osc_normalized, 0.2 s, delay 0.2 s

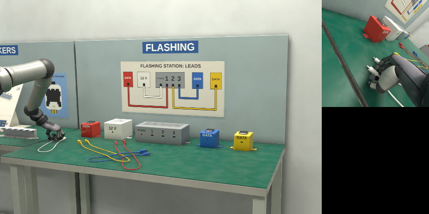R 536 -100 -2, 21 8 -97, 35 -94 0, 7, tips 15 25 90, 15 54 91, 5 37 62, -8 34 55. Base. Camera -1032 -1311 452, 92 37 -15, 37 -93 -2

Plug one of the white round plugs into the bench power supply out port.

[0.000, 0.000, 0.000, 0.000, 0.000, 0.000, 0.99, 0.000, -0.013, 0.000, 0.000, 0.000, 0.000, 0.000, 0.000, 0.000, 0.000, 0.000, 0.000, 0.000, 0.000, 0.000]
